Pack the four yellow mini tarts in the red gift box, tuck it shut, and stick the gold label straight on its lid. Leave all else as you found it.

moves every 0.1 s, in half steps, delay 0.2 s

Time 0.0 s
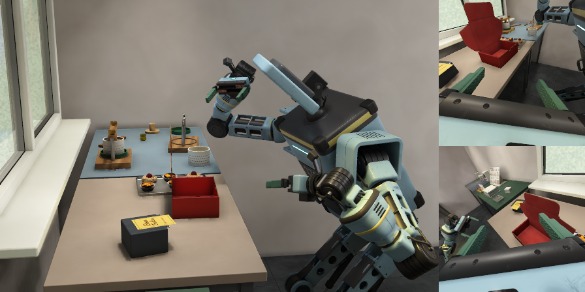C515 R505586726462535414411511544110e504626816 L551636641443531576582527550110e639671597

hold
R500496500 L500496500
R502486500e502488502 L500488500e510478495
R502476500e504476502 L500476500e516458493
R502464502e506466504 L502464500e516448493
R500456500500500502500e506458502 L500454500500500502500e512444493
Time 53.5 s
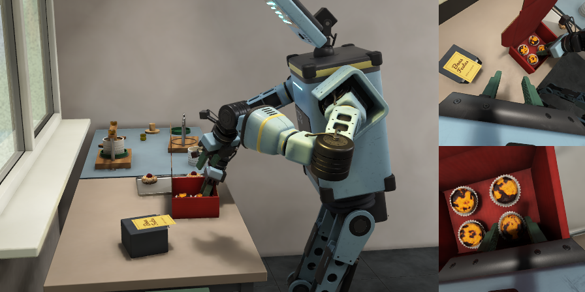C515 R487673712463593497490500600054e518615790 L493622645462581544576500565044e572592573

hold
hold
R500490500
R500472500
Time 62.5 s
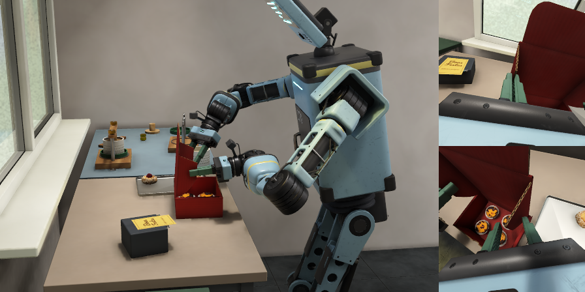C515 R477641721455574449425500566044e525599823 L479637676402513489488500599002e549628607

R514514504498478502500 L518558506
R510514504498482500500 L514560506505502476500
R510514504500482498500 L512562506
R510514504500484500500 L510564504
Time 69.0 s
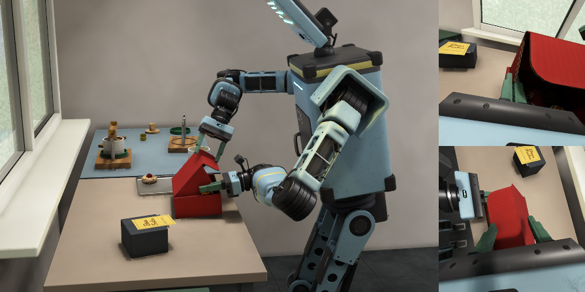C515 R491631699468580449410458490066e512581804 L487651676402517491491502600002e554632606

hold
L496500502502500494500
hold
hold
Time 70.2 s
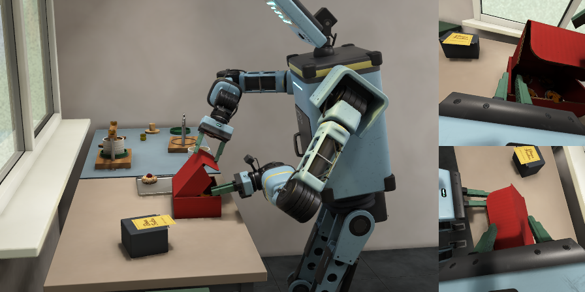C515 R491631699468580449410458490065e512581804 L498653675404527495495502600016e559631602

L484492436507520474528
L471492453509512470500
L461496471509506466500
L452498483509502464500
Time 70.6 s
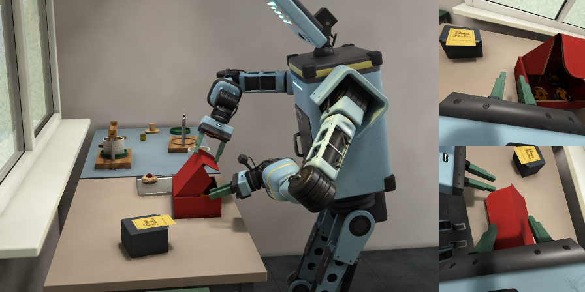C515 R491631699468580449410458490065e512581804 L495652663409540507507497600033e563618587

L450498487509502464500
L450498489509502464500
L452496489509500464500
L454496491509500464500
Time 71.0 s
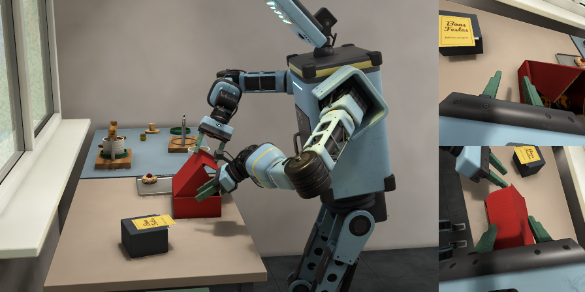C515 R491631699468580449410458490065e512581804 L485651660422561512507489599044e560607583

L454496491509500462500
L454496489509500462500
L456496495511500464500
L456500499511500464500
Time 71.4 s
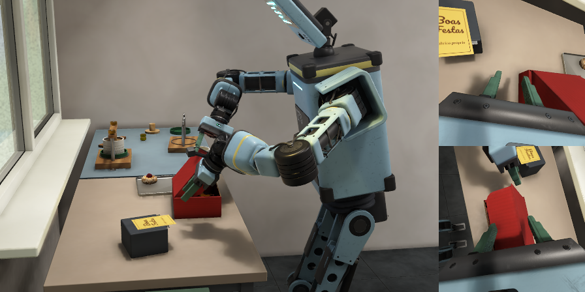C515 R491631699468580449410458490065e512581804 L474650657441579517503481598044e552600585

L458506513511502464500
L461514531511504464500
L467524553509504466500e434502566
L468534571509504466500
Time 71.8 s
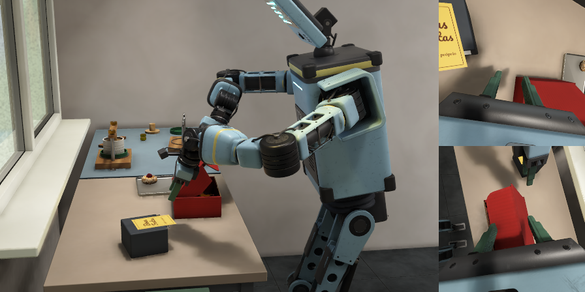C515 R491631699468580449410458490065e512581804 L464651660467591526497472596044e539597594

L470542583511506466500
L472544589511506468500
L480542592509504472500
L490538590507502476500
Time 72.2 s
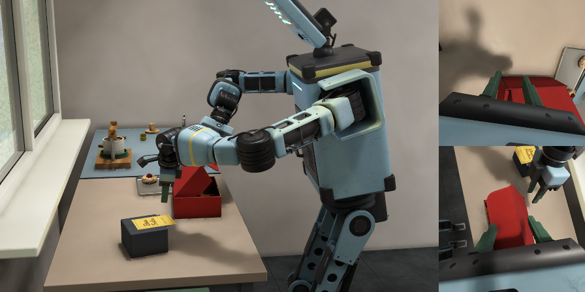C515 R491631699468580449410458490066e512581804 L458658675489594533494466594044e528599609

L500530576504502484500
L505520554504502492500
L503510530502500496500
L500506514
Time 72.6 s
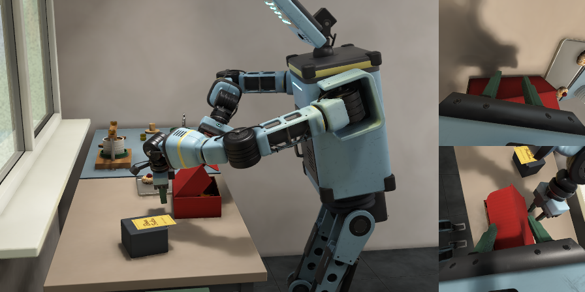C515 R491631699468580449410458490065e512581804 L457665694506592538491463592044e519603634

hold
hold
hold
L508500500
R500504500 L518500500500498500500
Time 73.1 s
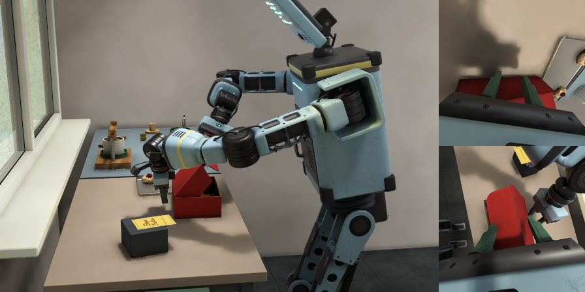C515 R491631699468580449410458490065e512581804 L457666696506592538490462592044e519604636

R502516500500500498500 L520502500e507498476
R506532502502500496500 L518502500
R506544502502498494500 L510500500
R504550502500498492500e502520498
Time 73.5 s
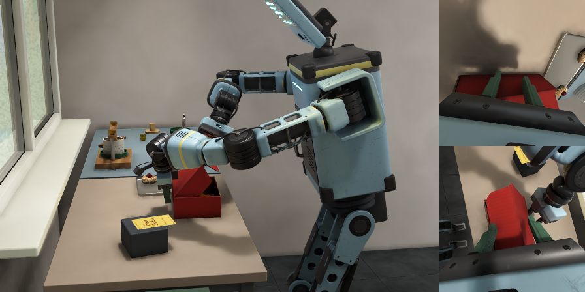C515 R491633699469580449409459490065e512583804 L460666696506592538490463592044e520604632

R496544502500500488500
R488536500502500486500
R486534500502500484500
R486532498502500486500
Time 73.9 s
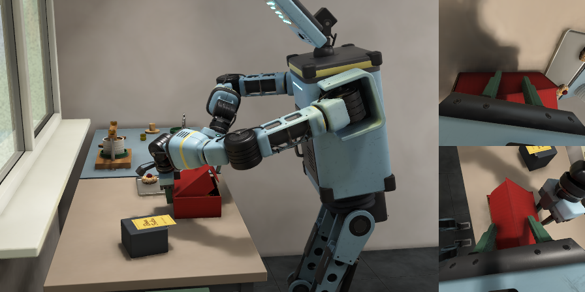C515 R492641699474582449407464489066e512586803 L461666696506592538490463592044e520604631

R494534500502500490500
R502538500502500492500
R506532502502500490500
R506522502502500488500
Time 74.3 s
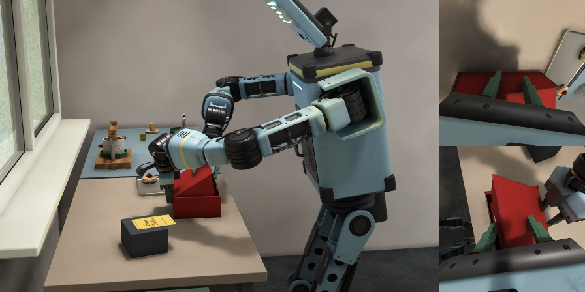C515 R490649699483585450404475488066e512590801 L461666696506592538489462592044e520604632

R506516502502500486500
R506512502502500486509
R504510502502500486500 L500500500
R502508500502500486500
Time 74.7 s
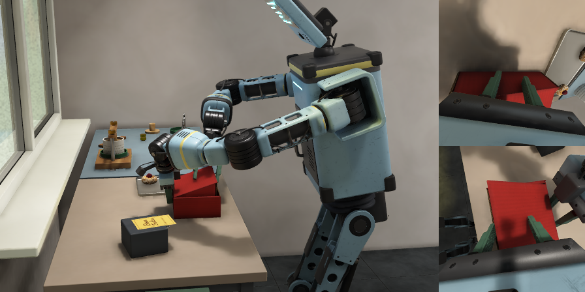C515 R491652699490587451402482488067e512591801 L461666696506592538489462592044e520604631

R504510500502500486500
R504508500502500486517
R506506500502500486500
R504504500502502488500
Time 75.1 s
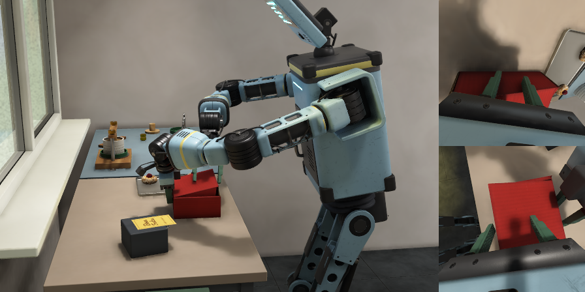C515 R492653699497588452401490488075e512592800 L461666696506592538489462592044e520604631

R504506500502500488500
R504510500502500488500
R504508500502500488500
R506508500502500490500
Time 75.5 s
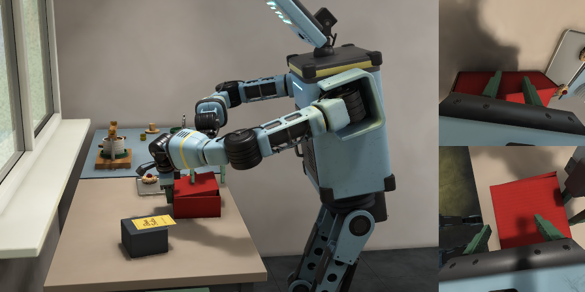C515 R493654700505588453401499488092e512593799 L461666696506592538489462592044e520604631

R506508500502500490500
R508510500502500488500
R506508500502500488500
R508510500502500488500
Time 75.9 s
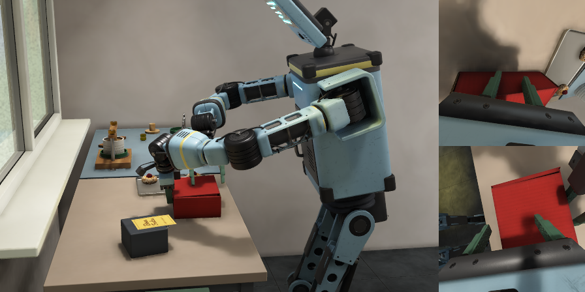C515 R493655700511588454401506488092e512594797 L461666696506592538490462592044e520604631

R508510500502500488500
R508512500502498488500 L500500500
hold
hold
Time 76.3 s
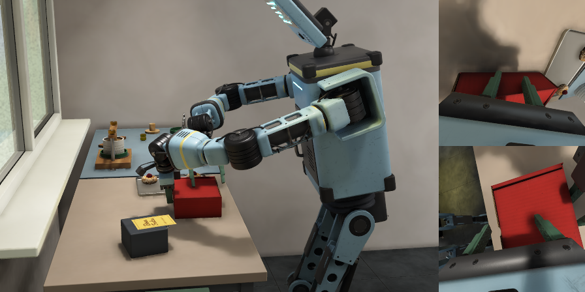C515 R494655700516587454401512489092e512595796 L461666696506592538490463592044e520604631

hold
R506494500 L496486496504494502500
R504476504502502496460 L492468490506490506500
R488458516502508500460 L486448480510484512500
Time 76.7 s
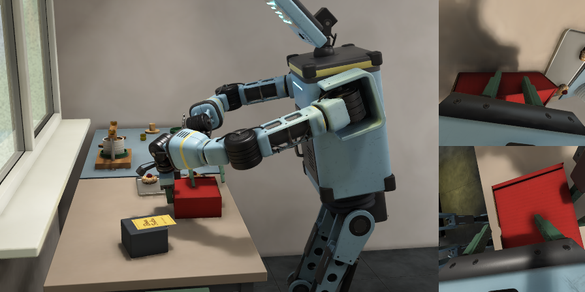C515 R494655700517587454402513488092e512595796 L461666696506592539489462592044e520604630

R471452533504514504460e499460530 L487434476514480516484
R453460555506522508500e505458544 L493440468516476518500
R440466571506528512500 L499450460516474518500
R434466576504530512460 L505466452516474518500
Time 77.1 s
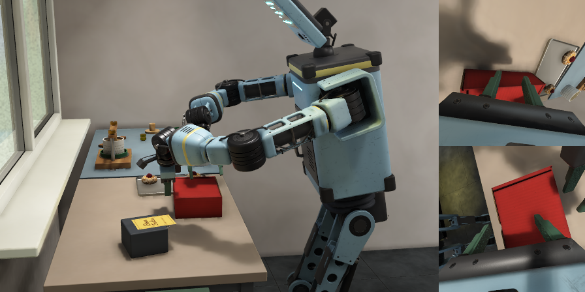C515 R491648703514588455401513494092e512590800 L459656692494589545483455588038e523602621

R438470571504528512460 L513478448518476518500
R453478555504522510460 L517486446518476518500
R469484535504516506461 L517482444516474520500
R484492518 L517484444516474518500
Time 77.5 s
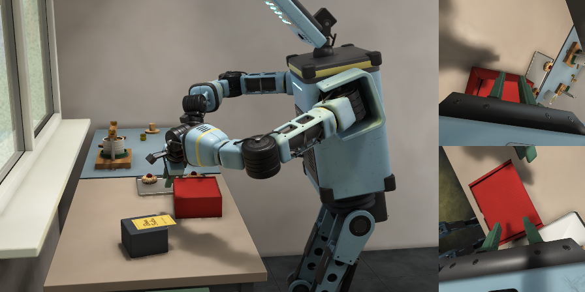C515 R478641719496590457401504516039e515583811 L460648683472581551474442577028e533602603

R494498506502502502500 L517484444518474518500
R500502500 L517486442518474518500
L517486442516476520500
L517488444516476520500
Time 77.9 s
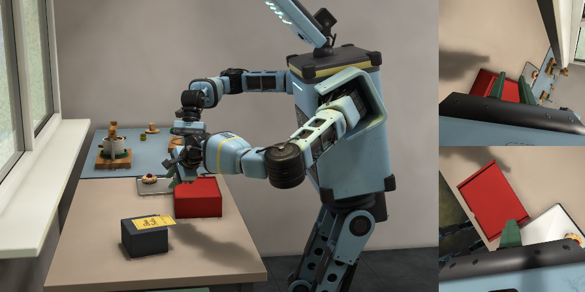C515 R473639724490591459403500523000e516581814 L464643669448567553469428562028e551604587

L517492444518474518500
L517496444518474518500
L517500444516474520500
L517502442516474520500
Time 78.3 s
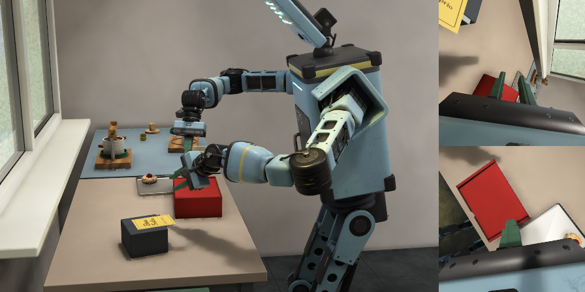C515 R473639724490591459403500523000e516581814 L468640656429552548470417546028e567605579

L517502442518474518500
L515502444516476518500e568538502
L515504448516476518500e568548512
L517504448516474518500
